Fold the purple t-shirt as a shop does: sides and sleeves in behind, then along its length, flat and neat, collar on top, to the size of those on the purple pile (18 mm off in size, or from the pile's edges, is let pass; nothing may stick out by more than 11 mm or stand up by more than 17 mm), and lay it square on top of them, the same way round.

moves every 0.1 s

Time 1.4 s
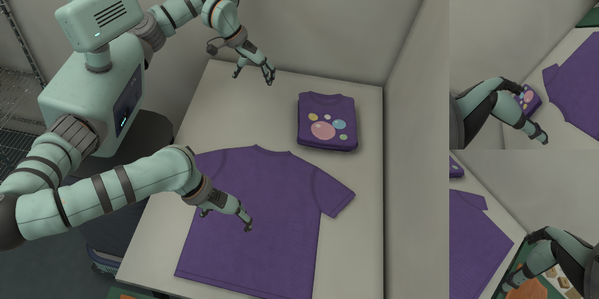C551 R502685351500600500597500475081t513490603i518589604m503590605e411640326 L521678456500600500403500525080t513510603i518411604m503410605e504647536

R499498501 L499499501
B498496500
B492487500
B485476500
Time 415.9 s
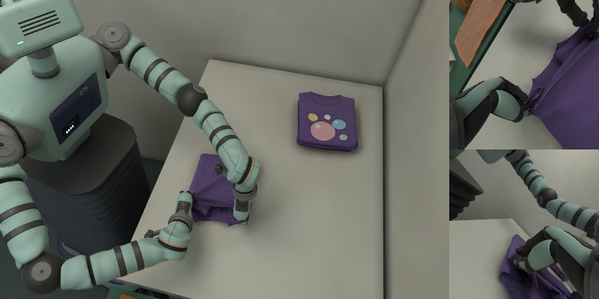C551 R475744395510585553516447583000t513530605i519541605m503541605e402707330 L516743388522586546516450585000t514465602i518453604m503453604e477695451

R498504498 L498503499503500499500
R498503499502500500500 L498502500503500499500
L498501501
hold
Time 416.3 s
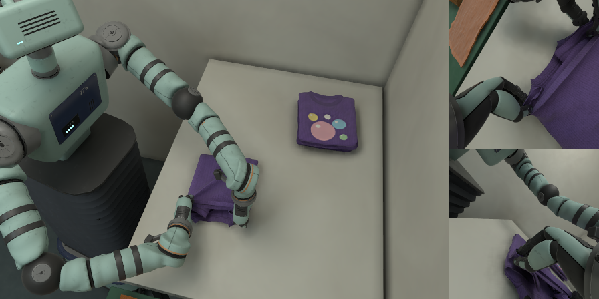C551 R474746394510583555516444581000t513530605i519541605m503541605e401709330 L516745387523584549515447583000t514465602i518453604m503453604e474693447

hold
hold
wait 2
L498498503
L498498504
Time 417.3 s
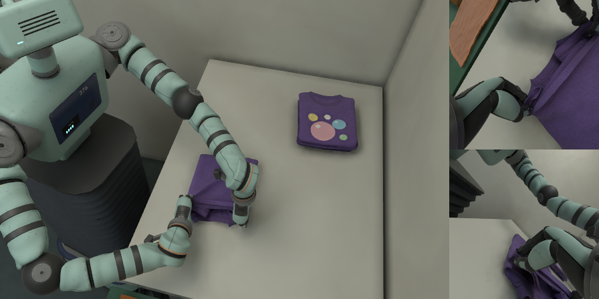C551 R475746394510583555516444581000t513530605i519541605m503541605e401709330 L516745387523584549515447583000t514465602i518453604m503453604e475693448

L498499500
L498499499
L498498499
L497498499
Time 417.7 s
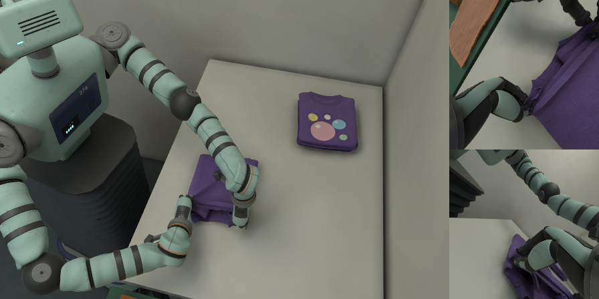C551 R475746394510583555516444581000t513530605i519541605m503541605e401709330 L516745386523584549515447583000t514465602i518453604m503453604e473692445

L497498500
L498498501
hold
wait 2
R500500500499500500500t502518494i498489495m501495497 L498499502499500500500t500491497i500507498
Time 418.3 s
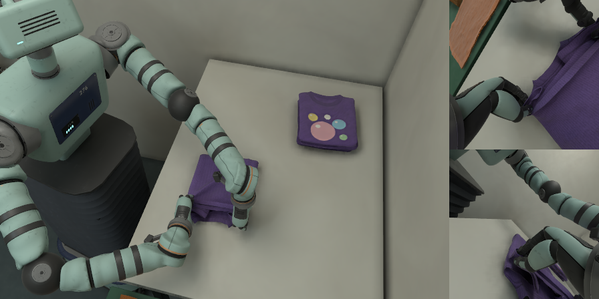C551 R475746394510583555516444581000t513530605i519541605m503541605e401709330 L515745385523584549515447583000t514465602i518453604m503453604e472691444

R500501499498500500500t501513497i498495498m501499499 L497499501497500500500t500498499i500503499m500499500
R500500499497500500500t500502499i499505500m501506500 L497499500497500501500t499506501i500497500m500496501
R500500499497500500500t500502500i500505500m500505500 L498499500497500501500t499509502i500495501m500495502
R499500498498500500500t501496500i500509500m500510500 L497499499497501500500t499511502i500492501m500494501
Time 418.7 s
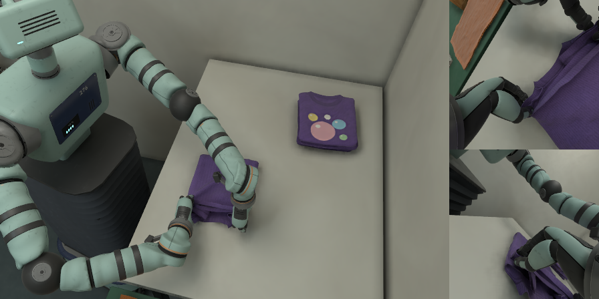C551 R475746393510585552516447583002t512530605i517543606m504545605e402708330 L515746384522586546516450585006t513469603i518450604m503450605e473692445

R499500497497500500500t501501500i501508499m500503500 L497499498496501500500t499507501i500495501
R499500496497500500500t501496499i501513498m500506500 L497498498496500501500t500505500i500496500m500496500
R498499496497500501500t500500499i500503499m500501500 L497498498496500501500
R498498495497500501500t500495500i500503500m500504500 L496498496496500501500t500502500m500498500
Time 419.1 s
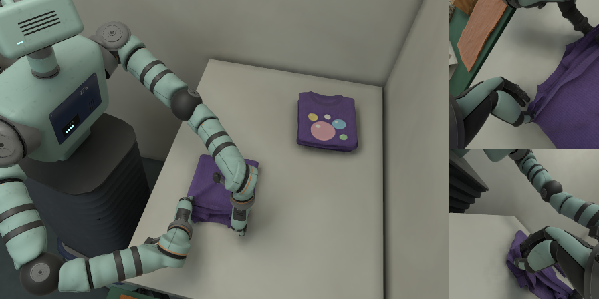C551 R475747391509587549516450585012t513528604i518554605m503552605e401706329 L514746382522588541517455588019t513477604i518444605m503445605e474694447

R498498495496500501500i500501501m500503500 L496498495496500501500i500499500m500498500
R497499494496500500500m500503500 L496498495495500501500
R497499492496500500500t500498500m500502500 L496498494495500500500t500501500i500499500
R497498492496500501500 L497498494495500500500
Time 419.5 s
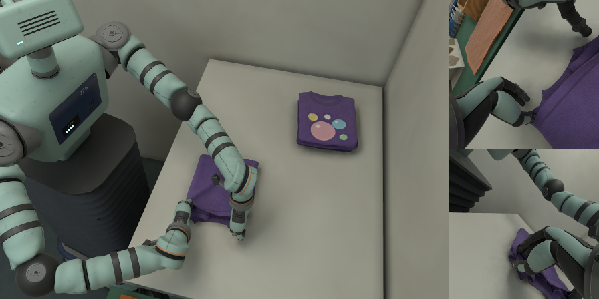C551 R474747387509589544516455588018t513524605i518555606m503555605e401704328 L513746378521591535517461591022t513478604i518443605m503443605e473694447

R497497493496500501500t500498500i500501500m500502500 L497497494495500501500t500502500i500498500m500499500
R497497494496500500500 L497496496495500501500
R497496495496500499500t500498500i500502500m500502500 L497495497495500500500t500502500m500498500
R498493496496501498500 L497493497495500499500
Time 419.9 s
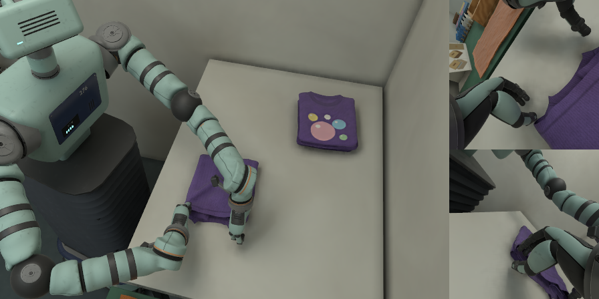C551 R473747384509592539516460590021t512522604i518556606m503557605e399701326 L513745375520594529517468593025t512479604i518442605m503442605e474695447

R498490496496501498500t500498500i500502500m500502500 L497490497495501499500t500502500i500499500
R497489497496501498500 L497488499495501500500
R498489499496501497500t500498500i500502500m500502500 L498488500495500500500i500498500m500499500
R499490501497501497500t500498500 L498490502496500499500
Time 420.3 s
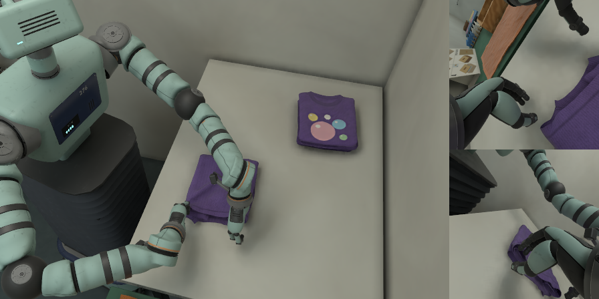C551 R472743382513593533517465592025t512521604i518558606m503559605e397697324 L512741373521595521518475595028t512481604i518441605m503441605e476696450

R500491503498501497500t500498500i500502500m500502500 L499491504497501498500t500502500i500498500m500498500
R500492504498501497500t501498500 L500491506498501498500
R500492506498502497500t501498500i500502500m500502500 L499491507498500498500m500498500
R501492508498501497500t500498500 L499492509498500498500i500499500
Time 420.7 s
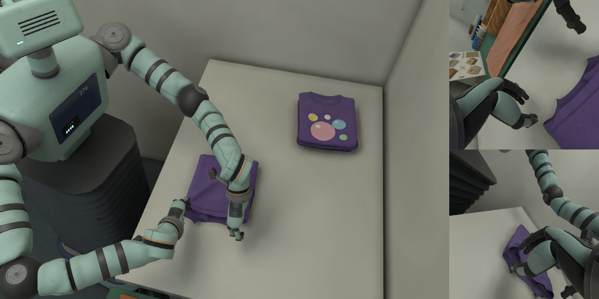C551 R473740383518594530517467593029t513519604i518560606m503561605e396695323 L512738374524595518518478596031t512483604i518439605m503439605e478698455

R502492509498501497500t500498500i500502500m500502500 L500492510498501498500t501501500i500499500
R502493510498501497500t500498500 L501493512
R502493510499501497500 L500493511499500499500
R501495507 L499495507499500499500
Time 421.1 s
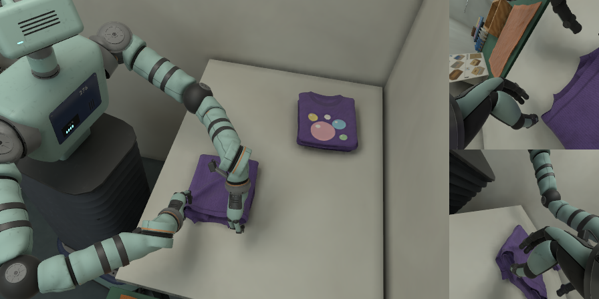C551 R474738386522594527517469594033t513517604i518562606m503562605e397693323 L512736378527595516518479596032t513483604i518438605m503438605e481700461

hold
hold
hold
hold
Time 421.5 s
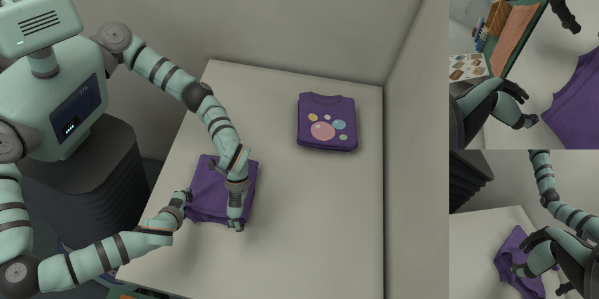C551 R474737387523593527517468593033t513516604i518562606m503563605e397693323 L512735379527595515518479596033t513483604i518438605m503438605e481701461

hold
hold
L500498501
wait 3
R500500503499500500500t500499500i500501500m500501500 L499500504t500501500i500499500m500499500
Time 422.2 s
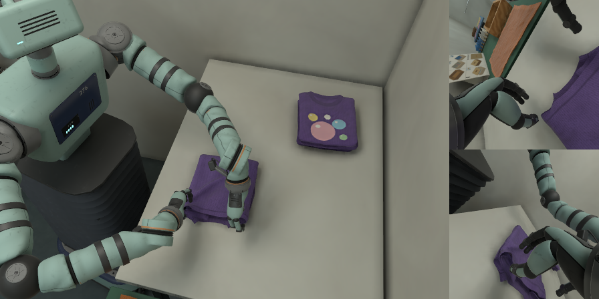C551 R474737387523593527517468593033t513516604i518562606m503563605e397694323 L513735379527595515518479596033t513483604i518438605m503438605e481700461

R500501505t500498500i500502500m500502500 L499502505500500499500t500503500i500498500m500498500
R500501506499500499500t500497500i500503500m500502500 L499502506
R500501506499501498500 L499502506t500503500i500497500m500497500
R501502505498501499500t500496500i499503500m500503500 L499503506
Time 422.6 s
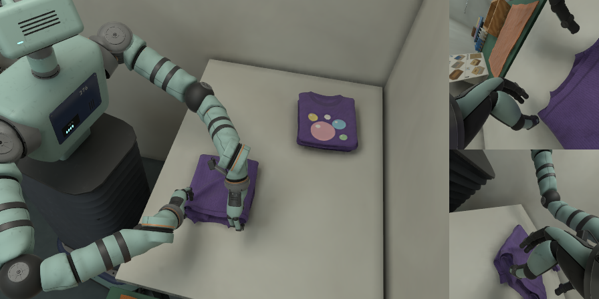C551 R474738388524594526517470594037t513514604i518564606m503564605e398694323 L513737380528595515518479596037t513486604i518436605m503436605e482702463

R501503505498500499500t500498500m500502500 L499504507t500502500i500497500m500497500
R501503506499500498500t500495500i500505500m500505500 L500505507500500499500t500503500
R500504505499501498500t500498500i500502500m500502500 L500505506i500498500m501498500
R500504504498501499500t500494500i500506500m500506500 L499506505t500503500i500497500m501497500
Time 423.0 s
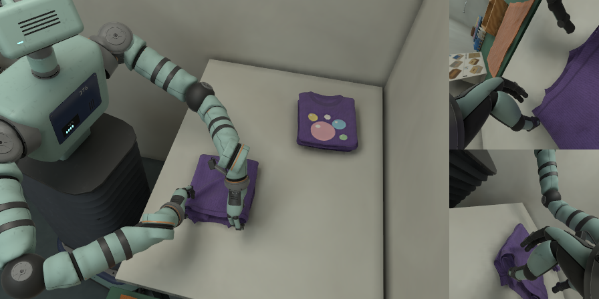C551 R475740390526593524517471594046t512510604i518569606m503569605e399695324 L513740383529594515518479596043t513489604i518433605m503433605e482704466

R499504504498501499500t500498500i500502500m500502500 L499506504
R499505503498501498500t500495500i500505500m500505500 L499506503500500499500t500502500m500498500
R499506502t500498500i500502500m500502500 L499507502t500501500m499500500
R499507501499500498500 L499507502
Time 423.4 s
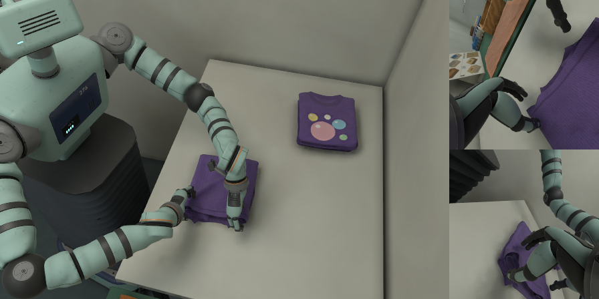C551 R475743391528594521518473595053t512506604i518573606m503572605e399695324 L513743384530594515517479596047t513491604i518431605m504430605e482706467

R499507501i500499500m500499500 L499508502t500499500
R499507501t500501500 L499507501i500501500m500501500
R499506501499501499500t500502500m500498500 L499506501499500500500t500498500i500502500m501502500
R499505500499501498500t501503500m500499500 L499505502498500500500t500495500i500503500
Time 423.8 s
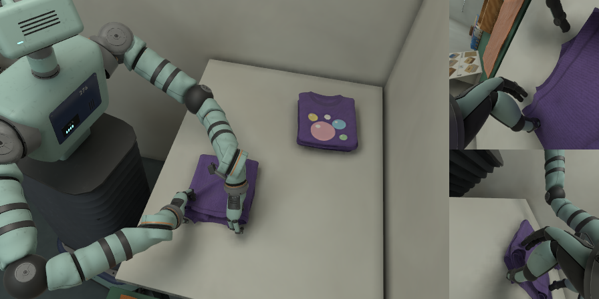C551 R475747391530593520517474595053t512506604i518572606m503572605e398697324 L513747384530594515517479596046t513490604i518431605m503432605e481708467

R499504500499500499500t501508500i500497500m500498500 L500504502498500500500t500498500m500502500
R499503501499500500500t500502500 L500503502497500501500t500496500i500503500
R499502501498500500500t500504500m500497500 L499502502497500501500t500500501i499500500
R499501500t500499500m500498500 L499502502497500500500i499500500
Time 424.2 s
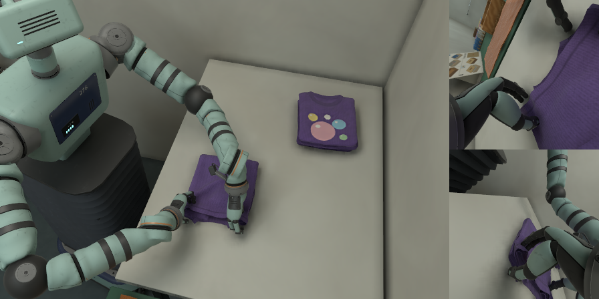C551 R475749391531593519517475595047t513511605i518570606m503570605e398698324 L513749384529595512518483597041t512487604i518434605m503433605e481711469

R499501500498500500500t500502500 L499501502498500500500t501500500i500501500
Rt500506499i500496499m500498499 L499500502498500501500i500501500m500501500
R499501500t500498500i500498500m500499500 L500500501498500501500
Ri500499500 L500500501
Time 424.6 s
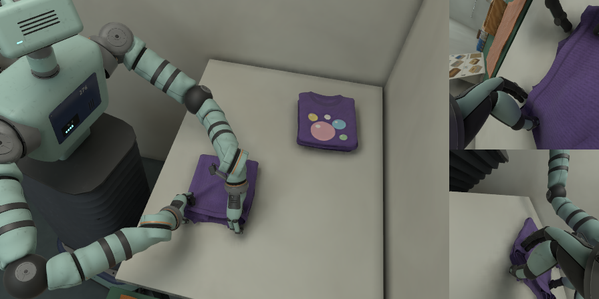C551 R475750390531594517517477596040t512515604i518568605m503568605e398697324 L513750384528596509518486597040t513488604i517435605m503434605e480712470

Rt501495500
R500500501t501494501 Li500499500
Rt501493501 Li501499500
hold
Rt501493501
Rt501493500
Rt501492500 Li500500501
Rt501496500i500498500m500499500 Lt500499500
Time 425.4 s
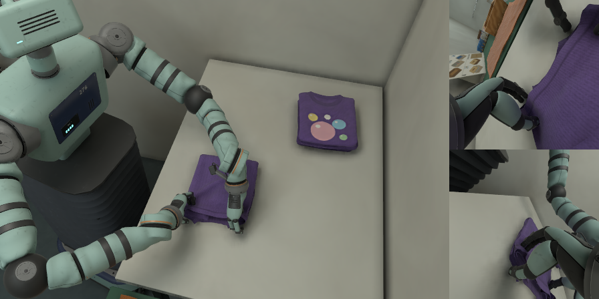C551 R475749390531594517517477596043t512512605i518568606m503568605e399697324 L513750384528596508518487597040t513487604i518434605m503434605e480712470

R499501500499500501500t501497500 L499500501499500500500
R500502501498500502500t501500500i500498500m500498500 L500501502498500501500i500501500
R500502502497500502500t501503500i500497500 L500501502497500501500t501495500i500504500m500502500
R500502502497500502500t501508499i500494499m500497499 L500501502497500501500t501491499i500507499m500503499
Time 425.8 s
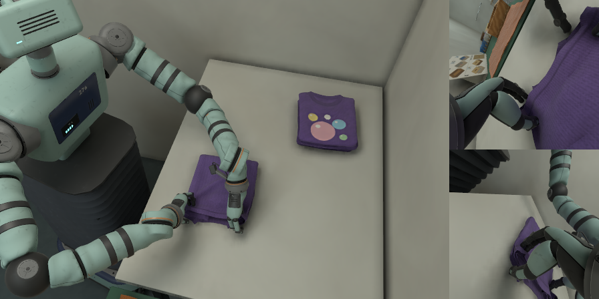C551 R475750390529595513518481597040t511513604i517566606m503566605e400696325 L513750384527596505518490598037t512486604i517437606m503435605e480713471

R499502502497500502500t502514498i500491499m500495499 L500502503497500501500t501486498i500510498m500505499
R500502502497499502500i500492499 L501502503497500502500m500505499
R500501502497500502500t501496501i500501500m500500501 L500501502497500502500t501502501i500496501m500500501
R499501501498500502500m500501501 L499502501497500501500t501506501
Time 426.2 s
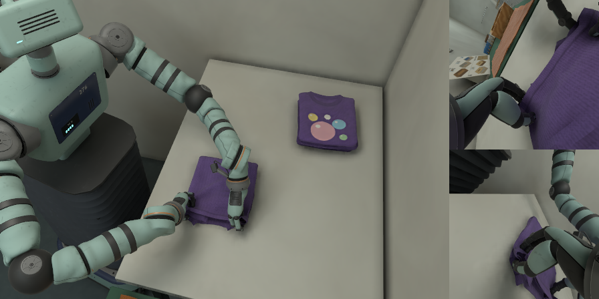C551 R475750391527596509518486597029t513521604i517562605m503563605e402694325 L513750385525597501518495598026t511479604i517441605m503439605e480714473

Ri501503501 Lt502508502i500494501
R500501501499500500500t500495501m500501500 Lt503508501i500498500
Rt500495501 L501502502
Rt500495501 Lt504507501
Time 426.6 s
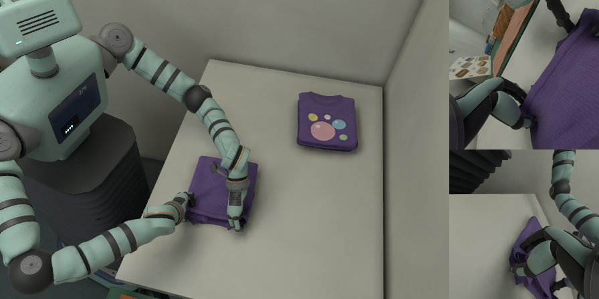C551 R475750391526596509518486597034t513517605i517563605m503564605e403693325 L513750385525597500518495598032t511483604i518438606m503437606e480715474

Rt500495500
Lt504505501
Ri501502500 Lt505505501
Lt505504501
Rt500501500i501499500m500498500 Lt503502501i500501500m500501500
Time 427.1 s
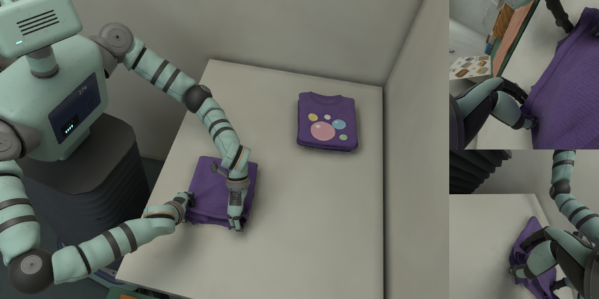C551 R475750391526596509518486597037t512514604i518564605m503564605e403693325 L513750385525597500518495598035t512485605i518438606m503437606e480715474

R500502502503500500500t501504500i500497500 L500504503502500500500t502495499i500504499m500502499
R500503503506499500500t501510499i500493499m500497499 L501504503505500500500t501497500i500502500m500502500
R500503503505499500500t502515497i500491498m500496499 L501504502504500501500t502496500i500502500m500502500
R500503502503500499500t502517497i500490498m500495499 L500504502502500501500t502492499i500505499m500503499
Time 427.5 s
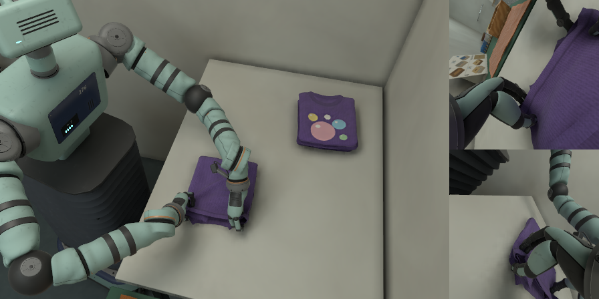C551 R475750392526595514517481597025t512522603i518559605m503561604e402696326 L513750385525597505518490598030t511482604i517440605m503439605e480713472

R500502502503500499500t502512497i500491498m500495499 L501504503502500500500t502485497i500509498m500505499
R500501502503500500500t501508498i500491498m500496499 L501503504t503483496i500510498m500505499
R500501502503500500500t501506498i500491498m500496499 L500503503501500500500i500508498m500505499
R500501501503500499500t501505499 L500503502502500500500t503488497i500506499m500504499
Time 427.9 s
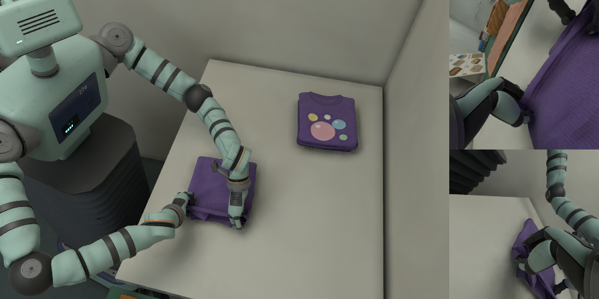C551 R475750393527594519517476596010t513532601i518554604m503555603e401698326 L513751386525596507518488598014t511473603i517448604m503444604e481713472

R499501501504500499500t501505499m500497500 L500502501502500500500i500506499m500504499
R499501501504500499500t501506499i500493499m500497500 L499502501502500500500
R500501502505500499500 L499503502503500499500t503490498i500506499m500504500
R500501502505500499500t501506498i500492498m500497499 L500503502503500499500
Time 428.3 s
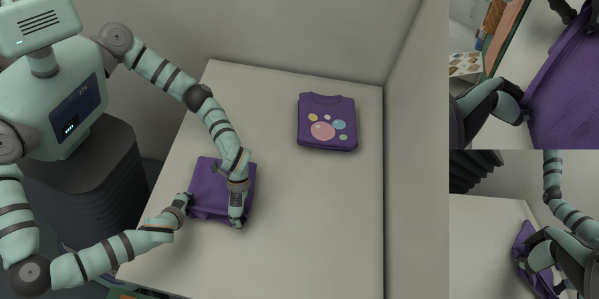C551 R475750393529593524517471594007t513533602i518552604m503553604e399701326 L513750387526596510518485597010t511471602i518450604m503447604e481712471

Rt501507498i499492498m500496500 L500502502t503492498
Rt501506498 Lt502494499i500503499
Lt502497500i500502500
Rt501504499i500494498 Lt502499500i500501500m500501500
Rt501502500i500496499m501499500 Lt502500500i500500501
Rt500500501i500497500
Rt500499501i500498500 Lt502500500m500500501
Rt500498501i500499500 Lt502501501i500499500
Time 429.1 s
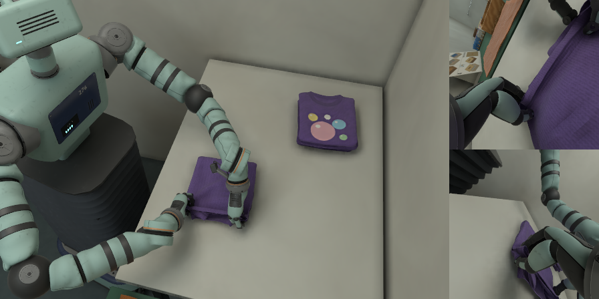C551 R475750393530592527517467593007t512531603i517551605m504552605e398703326 L513750387527596512518483597010t511472603i518451605m503448604e481711471

hold
Rt501498500
Rm499500500
Lt502499500
R500501502t501506499i500495499m500498500 L501503503t502492498i500504499m500504499
R500501504t502514495i500490496m500495498 L501503505t503484495i499510497m501506498
Rt503521492i500485494m501493497 Lt504477491i499514494m501509496
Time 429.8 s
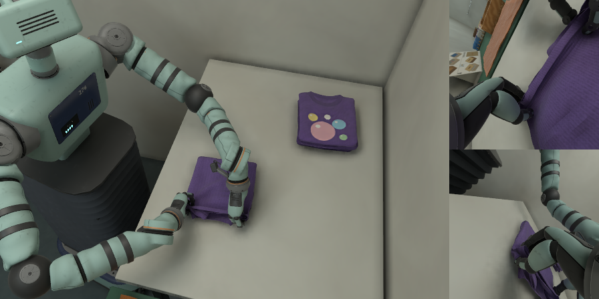C551 R475750394530592527517467593006t512531603i517549605m503551605e398703326 L513750387527596512518483597007t511471604i518451605m503450605e481711471

Li499514494
hold
Rm500493498
Rt502519492 Lm500506498
Ri498486494 Lt504480492
Lt504480491
Ri498485494m500492496 Lt504479491i500514494m500507497
Rt503519491
hold
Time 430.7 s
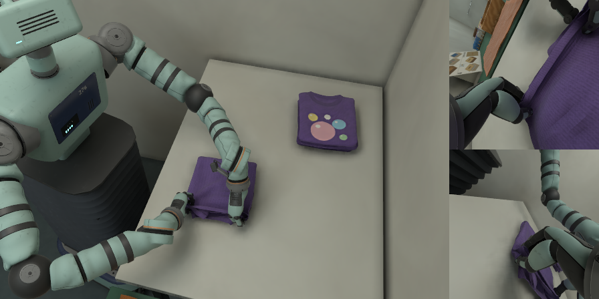C551 R475750394529592527517467593004t512533603i516549605m503549605e398703326 L513750388527596512518483597003t511468603i517453604m503452604e481711471

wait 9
R501500501 L500502502
R501498501 L500500502
R500495501t503520491 L500498502
R500492501 L500495502
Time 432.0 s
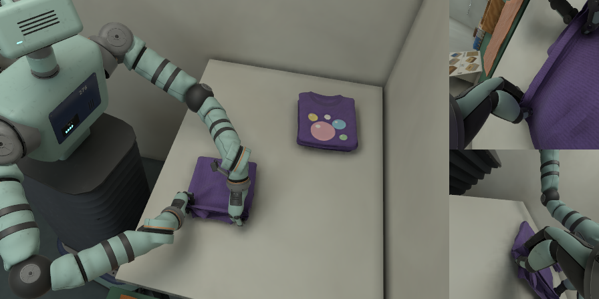C551 R475749394529592527517467593003t512533603i516548605m504549605e399702326 L514750388527596512518483597003t511468603i517453604m503452604e481711472

R500490502t503517493i501487495m500493498 L499492502
R499489502t502510497i501491498m500496499 L499490502
R499489502499500501500t502507498i501493498m500497499 L500489502t503482493i500512496m501505498
R499490502498500501500t501509498m500496499 L500489502500500499500t502489496i500507498m500503499
